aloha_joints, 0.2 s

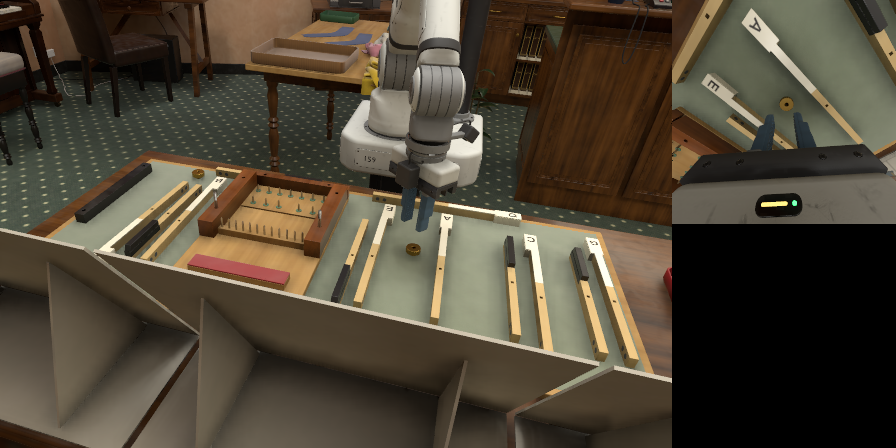R joints -13 25 115 -1 40 53, 518 100 87, 0 -1 -100, 64 77 -1, 27. Torso joints 513. Base. Camera 1230 125 529, -81 -19 -55, -25 97 4
[-0.219, 0.437, 2.008, -0.013, 0.700, 0.925, 0.25, 0.513, 0.000, 0.000, 0.000]

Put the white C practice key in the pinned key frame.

[-0.308, 0.514, 1.873, 0.000, 0.758, 0.831, 0.25, 0.513, 0.000, 0.000, 0.000]
